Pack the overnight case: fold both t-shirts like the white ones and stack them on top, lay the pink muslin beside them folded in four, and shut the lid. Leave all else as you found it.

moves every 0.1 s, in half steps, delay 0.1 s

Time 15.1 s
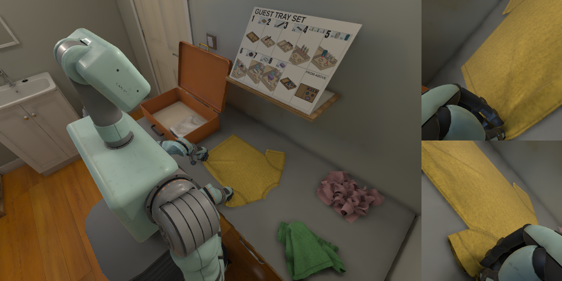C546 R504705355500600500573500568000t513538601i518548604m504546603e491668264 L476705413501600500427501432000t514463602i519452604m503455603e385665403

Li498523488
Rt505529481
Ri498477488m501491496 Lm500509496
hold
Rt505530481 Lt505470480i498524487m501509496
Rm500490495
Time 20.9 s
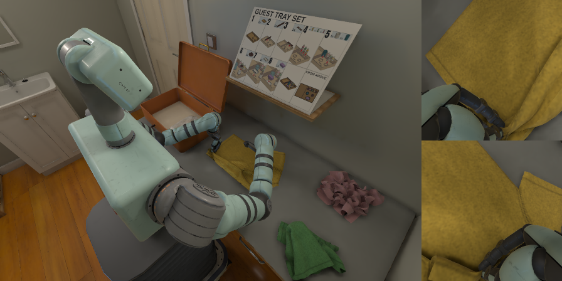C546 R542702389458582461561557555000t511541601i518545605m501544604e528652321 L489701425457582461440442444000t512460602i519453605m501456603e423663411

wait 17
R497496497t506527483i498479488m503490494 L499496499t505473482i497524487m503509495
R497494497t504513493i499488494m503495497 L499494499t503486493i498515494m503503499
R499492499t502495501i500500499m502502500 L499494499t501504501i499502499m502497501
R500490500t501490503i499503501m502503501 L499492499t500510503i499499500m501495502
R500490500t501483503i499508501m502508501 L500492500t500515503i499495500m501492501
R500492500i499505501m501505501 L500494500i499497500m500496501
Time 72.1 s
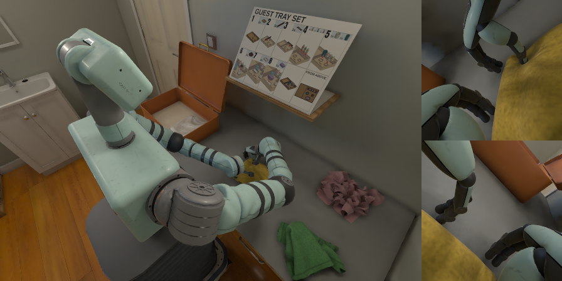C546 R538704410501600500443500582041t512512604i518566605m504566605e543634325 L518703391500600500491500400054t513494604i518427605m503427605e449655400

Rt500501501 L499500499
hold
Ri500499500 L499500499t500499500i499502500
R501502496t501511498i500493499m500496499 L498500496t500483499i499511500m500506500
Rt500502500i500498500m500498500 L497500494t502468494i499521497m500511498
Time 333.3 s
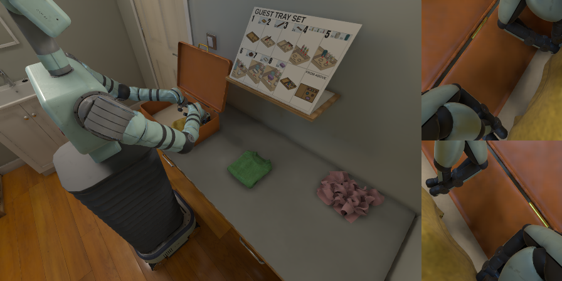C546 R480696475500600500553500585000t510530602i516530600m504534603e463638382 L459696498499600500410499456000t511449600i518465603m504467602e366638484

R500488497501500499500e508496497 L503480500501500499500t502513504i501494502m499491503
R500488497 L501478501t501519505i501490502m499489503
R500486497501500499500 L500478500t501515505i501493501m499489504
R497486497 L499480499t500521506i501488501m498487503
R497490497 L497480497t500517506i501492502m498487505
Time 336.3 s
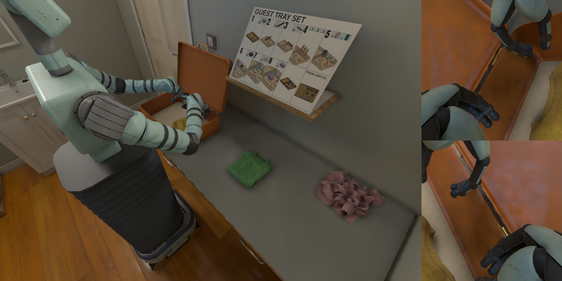C546 R479680474500600501543499590015t513525604i518553605m503553605e470636378 L456679498500600501404500472034t513484605i518437605m503437605e359632492

R499484499500484500500t500498500i500502500m500502500 L490492496499520501500t500501500i500499500m500499500
R498486496500478500500t500495500i500505500m500505500 L489492498500524500500t500501500
R495488493500472500500t500498500i500502500m500502500 L487492496499528499500t500501500i500499500
R492490490500470500500t500495500i500504500m500504500 L487494496499532499500t500501500
R490490488500470500500t500498500i500502500m500502500 L487494496500532500500t500501500i500499500m500499500
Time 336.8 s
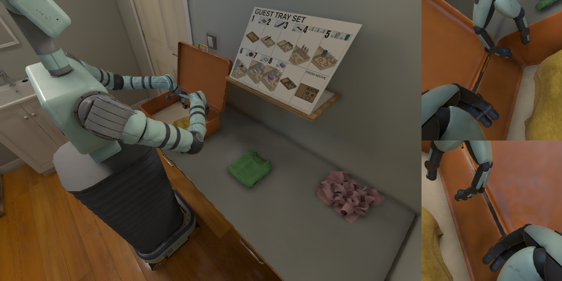C546 R478677474500600500525500597024t512522604i518557605m503558605e473633377 L453678497500600500400500493036t513485605i518436605m503436605e357629496

R489488485500472500500t500496500i500504500m500504500 L486494495500530500500t500501500
R489490485500472500500i500502500m500502500 L483496495500530500500t500501500i500499500
R486492482500470503500t500496500i500504500m500503500 L481496494500532500500t500501500
R484492482500470503500i500502500 L483494495500530500500t500501500i500499500m500499500
R485494481500470500500t500496500i500503500m500503500 L483494495500530500500t500501500
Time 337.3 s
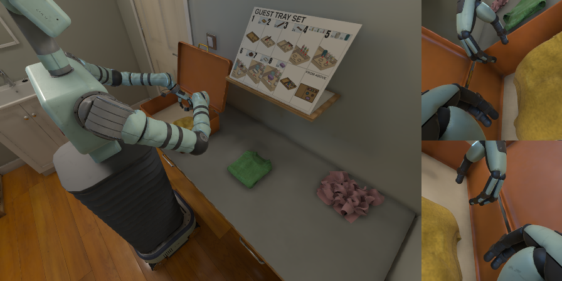C546 R475676470500600500497499600033t512517604i518562605m503562605e478630374 L449678497500600500403500523038t513486605i518435605m503435605e355624500

R484496479500472500500t500498500 L481496494499530501500t500501500
R486496482500478500500t500497500i500503500m500503500 L484498494499524501500
R490496488500486500500i500502500 L488498495500516500500
R495496493500492500500m500501500 L494498497500508500500
hold
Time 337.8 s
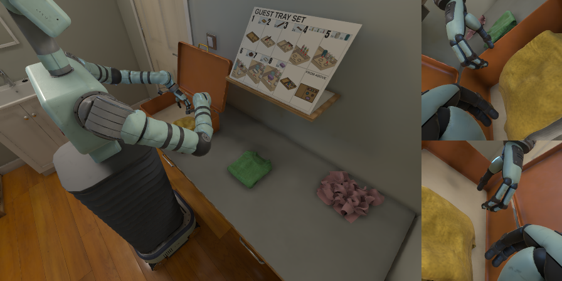C546 R472675466500600501476499597040t512513604i518566605m503566605e481629371 L445677496500600500410500543039t512487605i518435605m503434605e354623501

L500496497
hold
Rt501501500
R500498500 L501500499498504496500
R502500504500498500500i500499500 L506504500495508490500
R503504508500496500500t500501500m500499500 L510510498491510486500
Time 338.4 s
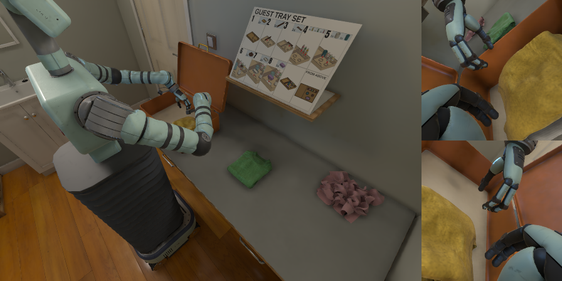C546 R472675466500600501476499597040t513513604i518566605m503566605e481629371 L446678496501600499411501545039t512487605i518435605m503434605e354623501

R502508510500496500500 L513514498489512482500
R502512510500496500500t500506500i500496500m500498500 L513518498489514482500
R502518507500494500500t500502500i500498500m500498500 L511520497489514482500
R502520504500494500500t500506499i500495499m500497499 L508522494491514481500
R499524501500496500500t500499500i500501500m500499500 L505522494489514482500
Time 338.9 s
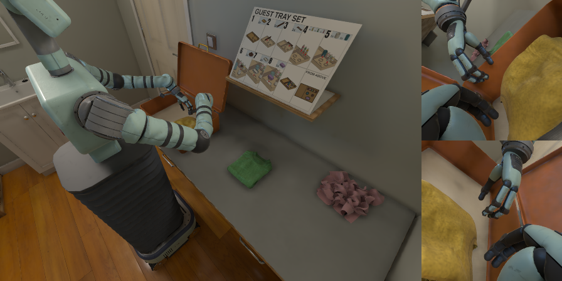C546 R473679469500600500471500596034t513517604i518563605m503564605e480629375 L449683495516598488418520554039t512487605i518435605m503434605e357629496

R499530499i500501500 L504526493492510488500
R500532497 L505526491498504493500
R499528499 L504522493500502497500
R499522499 L503514494
R500512497t500499500 L501506496
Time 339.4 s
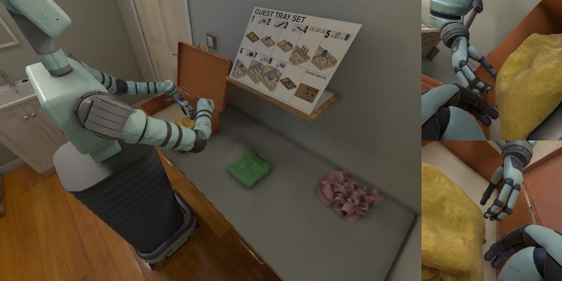C546 R473688470499600500470500595034t513516604i518563605m503563605e476631377 L451690494525595481425531559039t512487605i518435605m503434605e362634490

hold
hold
R499496499500498500500
hold
hold
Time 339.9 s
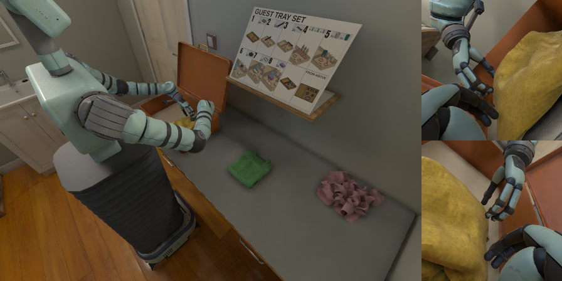C546 R473689470499600500469500595035t513515604i518563605m503563605e476631377 L452691493524595481425531559039t512487605i518435605m503434605e362634490

hold
R500500497 L499498499
R499502499 L499502499
R497504497 L499506499
R497506497 L501506499
R499508499 L501506499
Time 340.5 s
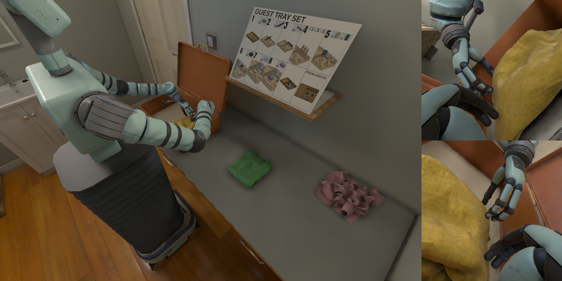C546 R473690470500600500469500595035t513515604i518563605m503563605e475632377 L452693494524595481425531559039t512487605i518435605m503434605e363634489

R500508497 L500508497
R500506497 L499506499
R500504497 L499504499
hold
hold
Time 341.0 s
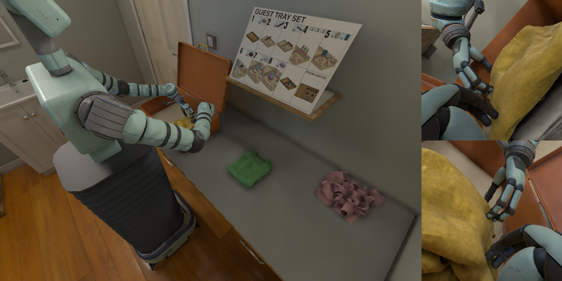C546 R473693470499600500469500595035t513515604i518563605m503563605e474632378 L452695494524595481425531559039t512487605i518435605m503434605e365634488

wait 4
R499496499
Rt500501500i500499500 Lt500499500i500501500
R497498500t501516497i499490498m500495499 L501496496t501489498i500507499m500503499
Rt503530491i499480495m500489497 Lt500497500i500503500m500502500
R497498500t504538483i499474491m500485495 L501496496t500496500i500505500m500504500
R497498500t504529485i500479492m500487496 L501496496t500497501i500504501m500504501
R497500500t503521488i500482492m501490497 L501498493i500505500m500504500
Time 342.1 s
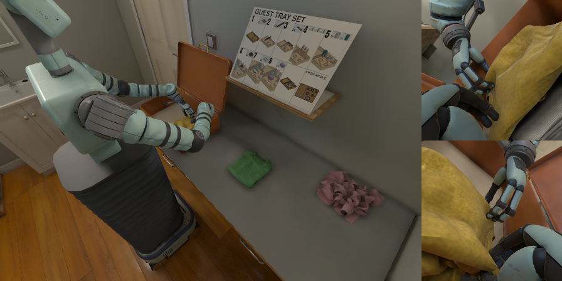C546 R473693470499600500469500595002t514537599i517550603m503553603e474632378 L452695493524595481425531559032t512483604i518438605m503437605e365634488

R497500500t502522488i497481492 L501498493t500495500i500506500m500505500
R497498500t502523487i495481491m500491497 L501498496t501494499i500508499m500505500
R497498500t504523486i500478490m500491497 L501498496t501493499m500509500
R497498500t503524485i499477489m500489496 L503498494i500508499m500505500
R496500502t503525485 Lm500505500
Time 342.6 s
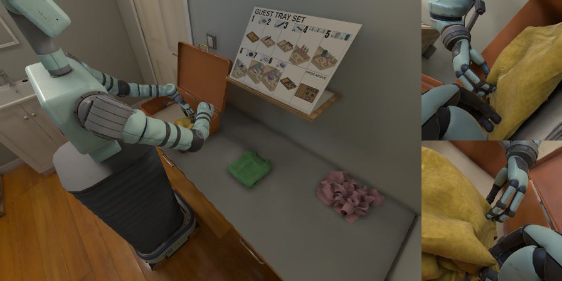C546 R472693471499600500469500595000t515538600i519550604m503550603e474632379 L453694493525595481425531559022t511479605i518444606m503445605e365634488

Rt503526484i498476488m500489495 L500498494t501495500i500501500m500505500
Rm501489495 Lt501494500m500505500
Lm500505500
Rm501489495 Lt502492500m500505500
Ri499475488 L501500496t502491499m500506499
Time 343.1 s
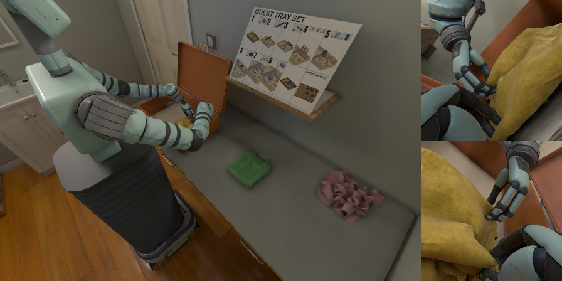C546 R472694471499600500469500595000t514537601i517550604m504549604e473632379 L453694492524595481425531559015t511477605i518445606m503453606e365635488

Lt502490499m500506499
Rt504528483i499475487m501489495 Lt502489499m500506500
Rm501488495 Lm500506500
Rt504529482 Lt502489499
Ri498475487m501488494 Lt502488498m501503498
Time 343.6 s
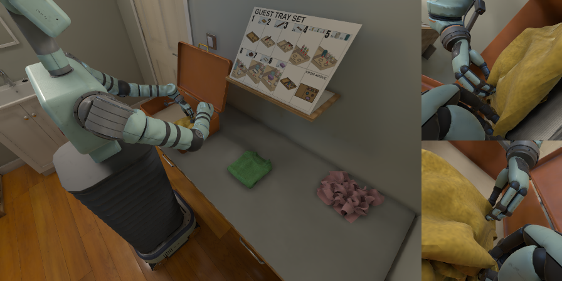C546 R472693471499600500469500595000t514537601i518549605m503548604e473632380 L453694492524595481425531559009t511473606i518445606m503457607e365634488

Lt502487498i500503499m501505498
Ri498474486 Lt504475491i499513496m502511495
Rm499488493 Lt506462480i499522491m502516491
R497500497t503530481 Lt508456471i499526487m501520487
Lt507457472i499521489
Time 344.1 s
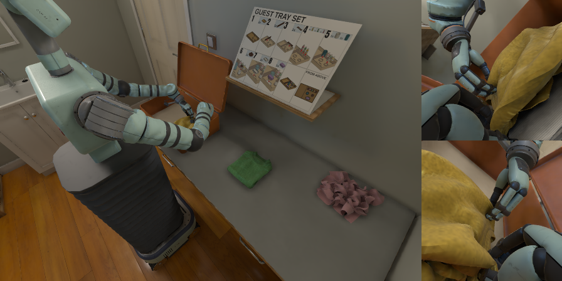C546 R472693471499600500469500595000t515536601i518549605m503547604e473632380 L454694492525595481425531559001t512468606i517453604m505456608e366635488

Rm502488494
Lm502520488
hold
hold
hold
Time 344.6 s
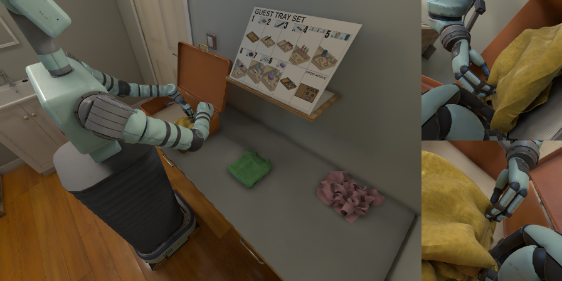C546 R472693471499600500469500595000t514537602i518549605m503547605e473632379 L454694492525595481425531559000t511467605i518453604m503456608e366635488

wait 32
R498498496 L496496499
R498496496 L496494499
R497492497 L497492497
R499490499 L499490499
R500488497 L499488499t506463479i499516492m502518490
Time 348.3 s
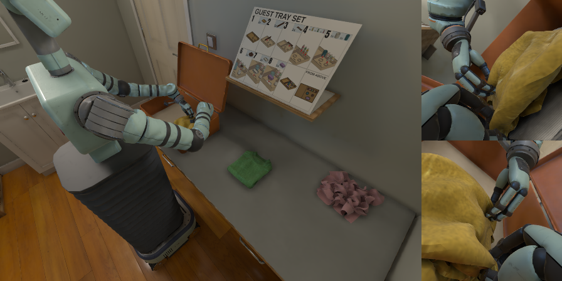C546 R472693471499600500469500595000t515537602i518549605m503547605e473632379 L454694492524595481425531559000t511467605i518453604m503456608e365635488

R500488497 L499486499500498500500t505470485i499512495m502515492
R499490499 L499490499t504477490i500507497m501513493
R499492499 L500492500
hold
Lt502476490
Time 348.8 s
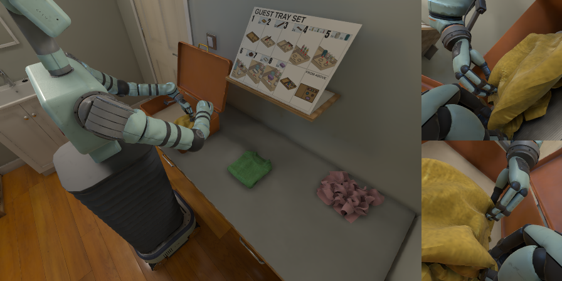C546 R472691471500600500469500595000t515537602i518549605m503547605e474632379 L454692492524595481425531558001t513468606i517453604m508456608e364634489

hold
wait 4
R500482497501500496500 L497482497503498500500
R500468494503500494500 L496468499504496498500
R502456491505500494500 L494454497507496495500
R502446491507500493500 L493444496510494495500
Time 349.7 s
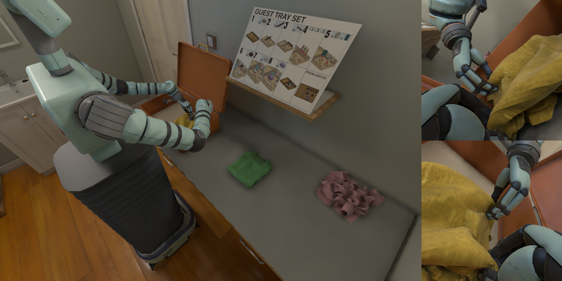C546 R472687471502600501469499595000t515537602i518549605m503547605e477631376 L453687493526595484424530557001t513468606i518453604m508455608e359633491

R502442491511500491500m501487493 L491440498510492495500t502474489i499509497m497514493
R500442492512500490500 L491440498510492492500t503470486i499511495m497515492
R498442490515498489500 L491440495511494491500t504467483i499514494m499517491
R495442487519498491500t503530481 L490440493512494490500t505464480i500517492m502518490
R494444486522498491500 L488442492512494487500t506462477i501520490m503519489
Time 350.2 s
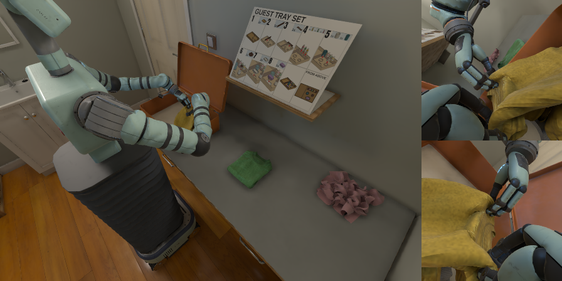C546 R472673470511599512468492594000t516537602i518549605m507548605e480630370 L452673492532595494422529555000t512467605i516452604m502456608e350630495

R491444483521498489500 L484442491512494487500t507459473i501522488m503520487
R488442481521498489500 L483442489514494488500
R488444481522498488500 L484442488514494488500
R485444481522496488500 L482442487514494488500
R484446479521496489500 L482446487514494488500
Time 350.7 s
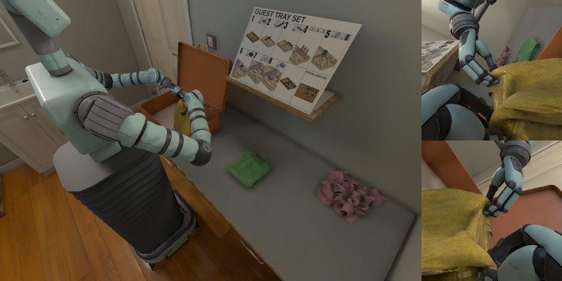C546 R470656466521592534464475590000t516537602i519550606m508548605e481632359 L448656489544590509422532554000t513466605i518452604m502456608e339627498

R486456482517498491500 L485456489511494491500
R491470486511500494500 L488468492508496494500
R497484492506500497500 L493484496
L497494500
hold
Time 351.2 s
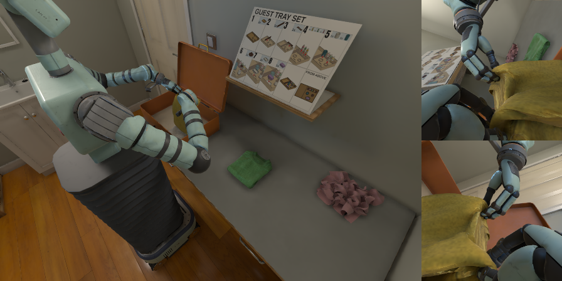C546 R467647463526586544461467586000t516537602i519550606m508548605e481633355 L445647487549586517423533554000t513466605i518452604m502456608e335627498

hold
hold
hold
hold
hold
